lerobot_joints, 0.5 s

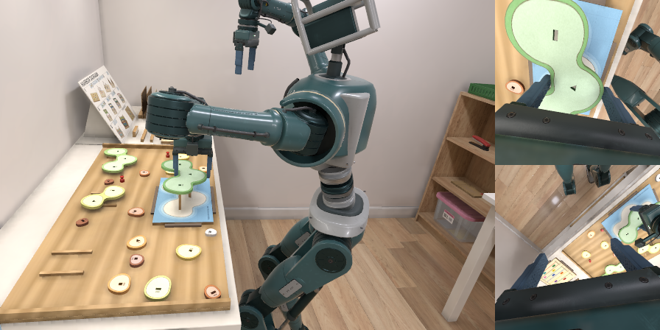R joints 146 33 -105 103 -42 98 -113, 333 -116 399, 0 0 -100, 0 100 0, 110. L joints 102 43 -108 119 93 -78 10, 382 149 105, 0 1 -100, -90 -43 0, 88. Torso joints 397. Base. Camera -58 969 574, 28 -86 -42, -94 -34 9
{"right_j1.pos": 146.0, "right_j2.pos": 33.3, "right_j3.pos": -104.6, "right_j4.pos": 103.2, "right_j5.pos": -41.5, "right_j6.pos": 97.6, "right_j7.pos": -113.0, "right_grip.pos": 100, "left_j1.pos": 102.2, "left_j2.pos": 42.8, "left_j3.pos": -107.7, "left_j4.pos": 119.4, "left_j5.pos": 93.1, "left_j6.pos": -77.8, "left_j7.pos": 10.4, "left_grip.pos": 80, "t1.pos": 396.9, "forward.pos": 0.0, "left.pos": 0.0, "turn_left.pos": 0.0}

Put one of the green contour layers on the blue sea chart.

{"right_j1.pos": 146.0, "right_j2.pos": 33.3, "right_j3.pos": -104.6, "right_j4.pos": 103.2, "right_j5.pos": -41.5, "right_j6.pos": 97.6, "right_j7.pos": -113.0, "right_grip.pos": 100, "left_j1.pos": 101.0, "left_j2.pos": 42.5, "left_j3.pos": -108.4, "left_j4.pos": 119.3, "left_j5.pos": 91.6, "left_j6.pos": -76.9, "left_j7.pos": 10.8, "left_grip.pos": 70, "t1.pos": 396.9, "forward.pos": 0.0, "left.pos": 0.0, "turn_left.pos": 0.0}
